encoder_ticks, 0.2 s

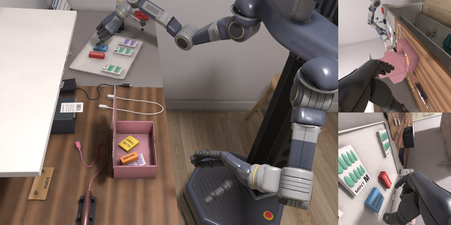R joints 60 60 -16 46 62 -82 -119, 557 -603 64, 56 -32 -77, 50 86 1, 45, tips 14 6 124, 15 88 125, 7 44 74, -10 40 66, -21 40 59. L joints 62 43 -20 98 88 -104 -112, 477 331 185, 83 -15 -53, 17 98 0, 96, tips 15 12 123, 21 -106 124, 4 -106 125, -13 -107 122, -28 -104 102. Torso joints 464. Base. Camera 802 763 904, -31 -66 -68, -94 34 10
2734,2733,1865,2572,2758,1110,697,45,14,6,124,15,88,125,7,44,74,-10,40,66,-21,40,59,2750,2541,1817,3167,3054,870,770,96,15,12,123,21,-106,124,4,-106,125,-13,-107,122,-28,-104,102,464,0,0,2048

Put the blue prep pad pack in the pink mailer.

2735,2751,1869,2535,2760,1115,672,45,14,6,124,15,88,125,7,44,73,-10,40,66,-21,40,59,2750,2541,1817,3167,3054,870,770,96,15,12,123,21,-106,124,4,-106,125,-13,-107,122,-28,-104,102,464,0,0,2048
